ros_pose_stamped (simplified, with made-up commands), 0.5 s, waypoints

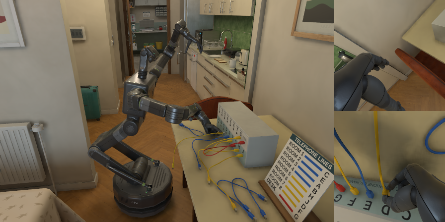R 603 -226 846, 89 -46 -3, -1 5 -100, 0, tips 15 36 124, 16 57 125, 6 45 63, -10 43 56, -22 42 51. L 399 299 1266, 0 0 -100, -100 0 0, 96, tips 15 12 123, 21 -106 124, 4 -106 125, -13 -107 122, -28 -104 102. Base. Camera 476 -1520 1557, -15 90 -40, 99 15 -2
right_pose: {position: {x: 0.6032, y: -0.2263, z: 0.8463}, orientation: {x: -0.361, y: 0.622, z: -0.586, w: 0.373}}
right_gripper: {position: 0.0000}
right_thumb: {thumb_x: 0.0152, thumb_y: 0.0364, thumb_z: 0.1240}
right_index: {index_x: 0.0160, index_y: 0.0569, index_z: 0.1252}
right_middle: {middle_x: 0.0063, middle_y: 0.0450, middle_z: 0.0626}
right_ring: {ring_x: -0.0104, ring_y: 0.0430, ring_z: 0.0560}
right_little: {little_x: -0.0221, little_y: 0.0419, little_z: 0.0510}
left_pose: {position: {x: 0.3991, y: 0.2994, z: 1.2658}, orientation: {x: 0.707, y: -0.707, z: 0.000, w: 0.001}}
left_gripper: {position: 0.0960}
left_thumb: {thumb_x: 0.0150, thumb_y: 0.0120, thumb_z: 0.1231}
left_index: {index_x: 0.0211, index_y: -0.1057, index_z: 0.1242}
left_middle: {middle_x: 0.0040, middle_y: -0.1062, middle_z: 0.1253}
left_ring: {ring_x: -0.0125, ring_y: -0.1069, ring_z: 0.1215}
left_little: {little_x: -0.0281, little_y: -0.1044, little_z: 0.1022}
base: {forward: 0.0000, left: 0.0000, turn_left: 0.000}

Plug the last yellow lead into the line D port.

right_pose: {position: {x: 0.6105, y: -0.2248, z: 0.8449}, orientation: {x: -0.357, y: 0.626, z: -0.585, w: 0.372}}
right_gripper: {position: 0.0002}
right_thumb: {thumb_x: 0.0183, thumb_y: 0.0627, thumb_z: 0.1129}
right_index: {index_x: 0.0219, index_y: 0.0287, index_z: 0.1107}
right_middle: {middle_x: 0.0063, middle_y: 0.0449, middle_z: 0.0629}
right_ring: {ring_x: -0.0107, ring_y: 0.0424, ring_z: 0.0558}
right_little: {little_x: -0.0214, little_y: 0.0410, little_z: 0.0514}
left_pose: {position: {x: 0.3991, y: 0.2995, z: 1.2658}, orientation: {x: 0.707, y: -0.707, z: -0.001, w: 0.001}}
